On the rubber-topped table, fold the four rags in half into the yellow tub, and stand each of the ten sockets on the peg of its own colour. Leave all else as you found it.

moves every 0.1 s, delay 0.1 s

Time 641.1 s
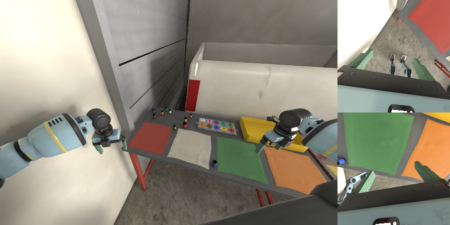C537 R628626339501600501598499519110e640570262 L429631339501600500598499519110e387568275 E489537

hold
B504498500
B513492500
B525484500
B536477500
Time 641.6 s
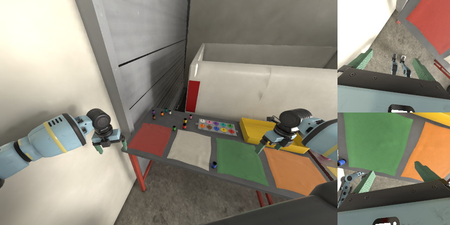C537 R628626339501600501598499519110e640571262 L429630339501600500598499519110e387569275 E489537

B543472500
B548469500
B548469500
B544472500
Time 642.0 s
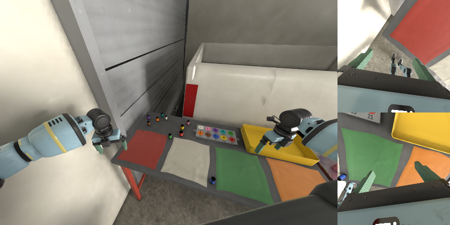C537 R628626339501600501598499519110e639570259 L429631339501600500598499519110e385568272 E489537

B537476501
B528482501
B516490500
hold
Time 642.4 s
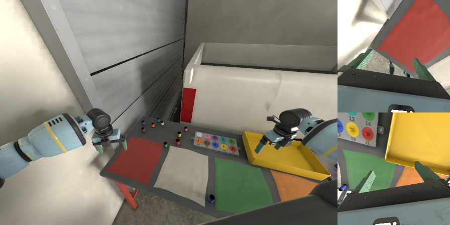C537 R628627338500600500598500519110e639570260 L428631338500600500598500519110e386568273 E489537

hold
hold
hold
hold
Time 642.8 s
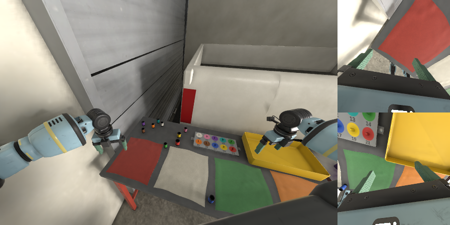C537 R628626339501600501598499519110e640571263 L429631339501600500598499519110e387568275 E489537

hold
hold
hold
hold
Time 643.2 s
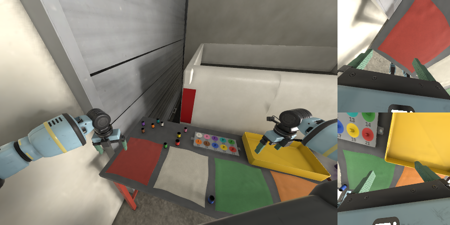C537 R628626339501600501598499519110e640570262 L429631339501600500598499519110e387568275 E489537

hold
R495500500500499500460 L500500500500499500460
R487501500500497500460 L500500501500498500460
R476502501500495500460 L500501501500495500460
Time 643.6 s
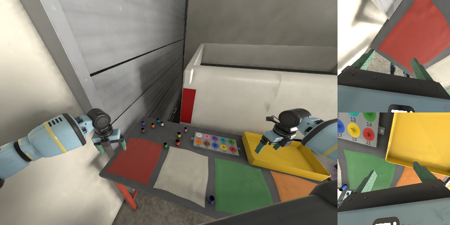C537 R627626339501600501598499519102e640571262 L429631339501600500598499519100e387568275 E489537

R466502501500494500469 L501501502500493500470
R457503501500492500500 L501501503500492500500
R452504501500490500500 L501501503500491500500
R450504501500490500500 L501502502500490500500
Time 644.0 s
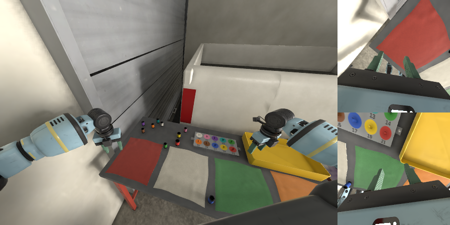C537 R610628339501600501595499530056e637576265 L429631340501600500595499530056e387569275 E489537

R449503501500490500500 L501501503500490500500
R449503501500490500500 L501501503500490500500
R450504501500490501500 L502501503500490500500
R450504501499490501500e478514522 L501501503500490500500
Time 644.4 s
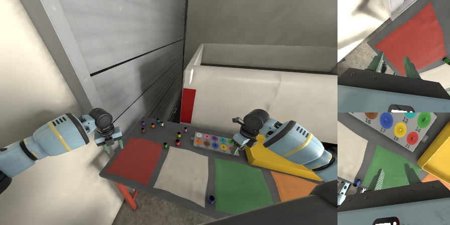C537 R588629339501600501590499545056e629586273 L429632341501600500589500545056e389570276 E489537

R450504501499490500500e478509524 L501501503500490500500
R450503501500490500500e478505524 L501502502500490500500
R450503501500490500500e476504524 L501502502500490500500
R450503501500490500500e472506523 L501501503500490500500
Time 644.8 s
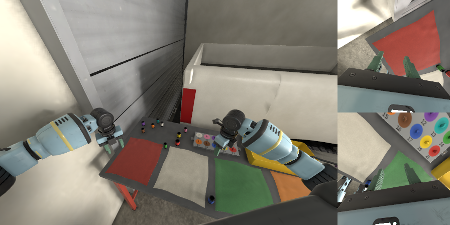C537 R566631340501600500582499558056e619591283 L430632342501600500582500558056e390570277 E489537

R450504501500490501500e472503524 L501502503500490500500
R450504501500490501500e470502523 L501502502501491500500
R450504500500490500500e466504522 L501502502500491500500
R450503501500490500500e466499522 L501500503500490500500
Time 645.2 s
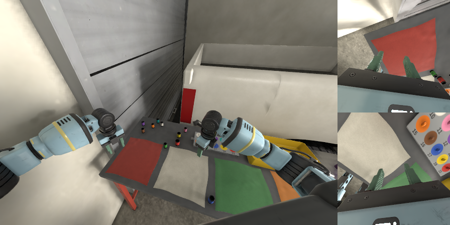C537 R544633340500600500572500569056e606592294 L430633343501600500572499569056e391571277 E489537

R450504501500490500500e465498521 L501502503500490500500
R450503501500490501500 L501502503500490500500
R450504500500490501500 L501503503500490500500
R450503501501490500500 L500502503501490501500
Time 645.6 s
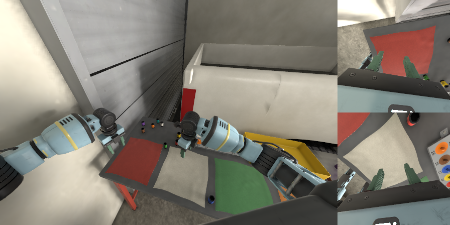C537 R522634341500600500560500580056e590592303 L431634345501600500560500580056e392572278 E489537

R450504501501490500500 L500502503500490501500
R450506501500490500500 L501503503500490500500
R451508501500490500500 L500505503500490500500
R452512500500489501500 L499512508500489500500
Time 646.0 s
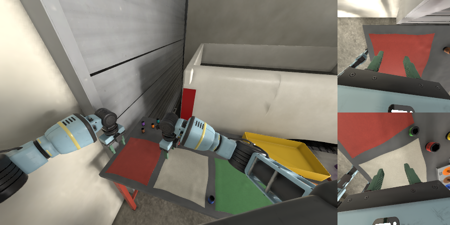C537 R499637341501600500547500588056e570593308 L431635346500600500547500588056e394573279 E489537

R455517499500489501500 L498520513500489500500
R461520499501490500500 L497524514500490500500
R467519500501491500500 L496523513500491500500e514506506
R477514500501493501500 L497518509501494500500e511503504
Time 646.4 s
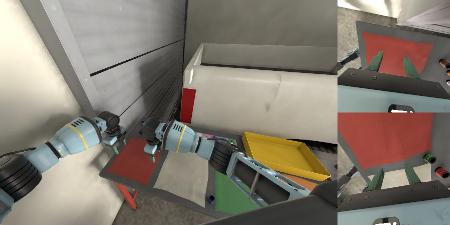C537 R481644341501600500533500595056e551592307 L430644351500600500533500595056e399576281 E489537

R487508500501496501500 L498510505501496500500e507503502
R495503500 L499504503e503501501
R499503499
hold
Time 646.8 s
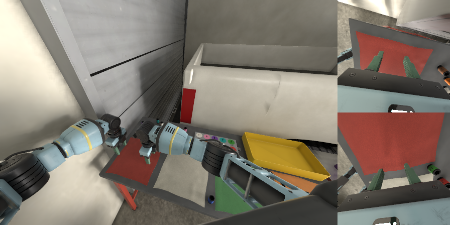C537 R476648341500600500528500596056e544591306 L429648353500600500528500596056e403577283 E489537

R500499500500500500500
R500500500
R500502501 L500502500
R500504501 L500505501
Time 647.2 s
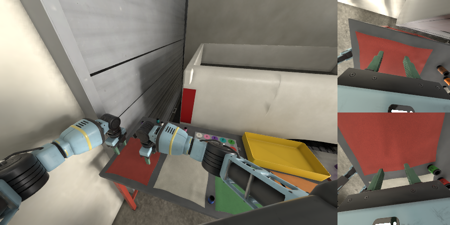C537 R476648341500600500528500596056e544592306 L429648354500600500528500596056e403577283 E489537

R501508502 L501509502
R502511503 L501513503
R502513504 L502516504
R501515504 L502518504
